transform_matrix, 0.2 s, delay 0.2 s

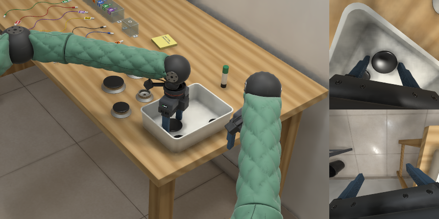R 735 -503 184, 0 0 -100, 0 100 0, 110. L 852 -157 17, 0 0 -100, 98 17 0, 73. Camera -206 -969 1150, 61 49 -63, 65 -76 4
right matrix: -1.000 0.000 -0.002 0.735 0.000 1.000 0.001 -0.503 0.002 0.001 -1.000 0.184; gripper: 0.110
left matrix: -0.173 0.985 0.002 0.852 0.985 0.173 -0.001 -0.157 -0.002 0.002 -1.000 0.017; gripper: 0.073

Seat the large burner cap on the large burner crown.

right matrix: -1.000 0.000 -0.001 0.736 0.000 1.000 0.000 -0.502 0.001 0.000 -1.000 0.184
left matrix: -0.173 0.985 0.002 0.853 0.985 0.173 -0.002 -0.156 -0.002 0.002 -1.000 0.017; gripper: 0.054
